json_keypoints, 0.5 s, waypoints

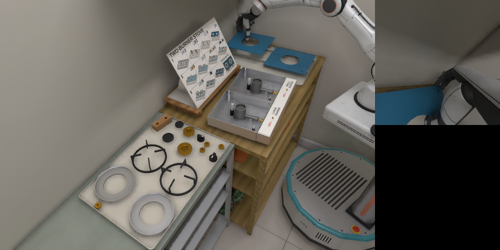R 920 -15 88, 9 -3 -100, 93 -36 9, 91, tips 21 11 177, 35 123 178, 9 122 178, -14 61 79, -31 59 72. Base. Camera -246 1172 942, 61 -36 -71, -58 -81 -8
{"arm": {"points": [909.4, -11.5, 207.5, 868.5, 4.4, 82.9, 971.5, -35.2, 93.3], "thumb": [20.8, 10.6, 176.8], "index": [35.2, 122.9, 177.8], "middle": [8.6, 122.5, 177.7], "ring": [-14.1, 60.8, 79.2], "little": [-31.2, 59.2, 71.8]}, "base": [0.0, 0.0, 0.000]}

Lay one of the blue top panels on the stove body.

{"arm": {"points": [838.0, 15.9, 263.1, 802.3, 29.1, 139.7, 891.6, -4.2, 147.3], "thumb": [24.0, 53.8, 170.4], "index": [31.6, 98.4, 175.8], "middle": [9.9, 101.3, 174.5], "ring": [-14.4, 60.5, 79.4], "little": [-30.6, 59.2, 71.9]}}
